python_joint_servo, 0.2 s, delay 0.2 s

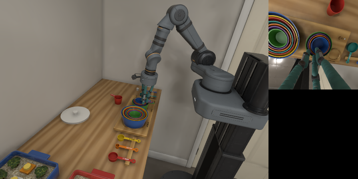R joints 64 -83 37 129 -24 14 161, 421 -60 96, 6 -6 -100, 81 -58 8, 22. Torso joints 903. Base. Camera 315 812 608, 18 -88 -45, -97 -24 9
arm.servo_j([1.110, -1.450, 0.649, 2.257, -0.416, 0.242, 2.813])
arm.gripper.move(0.022)
torso.move(0.903)
base.move(0.000, 0.000, 0.000)

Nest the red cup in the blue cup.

arm.servo_j([1.083, -1.404, 0.580, 2.223, -0.332, 0.357, 2.676])
arm.gripper.move(0.032)
torso.move(0.902)
